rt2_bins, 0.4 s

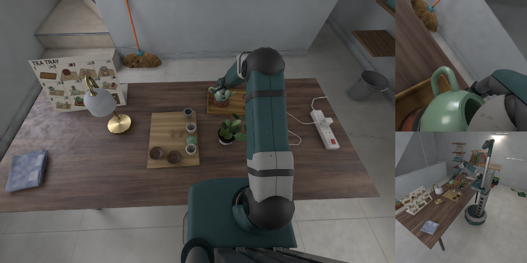R 714 30 87, 2 -11 -99, 98 18 0, 87, tips 16 -3 125, 21 101 126, 5 98 126. Base. Head 0 60. Camera 7 173 848, 50 0 -87, 0 -100 0

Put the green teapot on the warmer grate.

0 128 128 128 104 123 160 61 128 127 128 128 128 128 127 130 128 128 128 128 128 128
